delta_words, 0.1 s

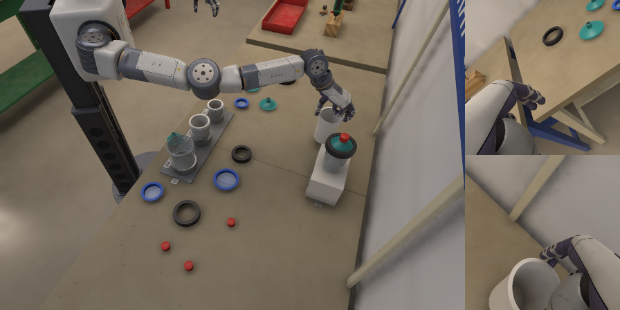R 339 685 726, 0 100 0, 97 0 -23, 83, tips 15 -2 125, 23 99 126, 6 93 125, -10 42 59, -22 41 54. L -133 639 1391, 0 100 0, -92 0 39, 88, tips 15 5 124, 24 -98 126, 6 -98 125, -10 -40 66, -22 -39 59. Base. Camera 1731, 0 78 63, 100 1 0

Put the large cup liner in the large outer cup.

R up 52 close 15t500504501i500500500m500497500r500500500l500500501 L right 0 close 1t500500500i500501500m500500500r500500500l500499500 B500500500
